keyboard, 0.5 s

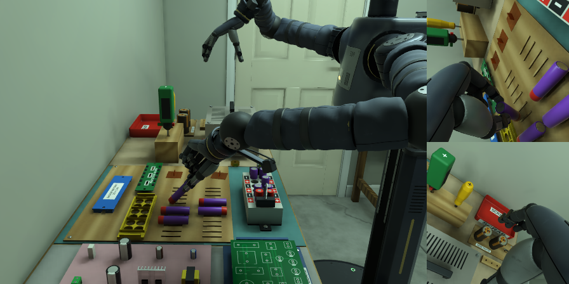R 34 144 1182, 0 100 0, -100 0 6, 96, tips 15 -12 123, 21 106 124, 4 106 125, -13 107 122, -28 104 102. L -57 372 717, -60 80 0, 1 0 -100, 6, tips 15 -32 125, 16 -61 126, 7 -44 70, -10 -41 62, -21 -40 57. Base. Camera 430, 0 35 94, 100 -1 0

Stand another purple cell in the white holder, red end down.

L> d1 s1 j8 x6
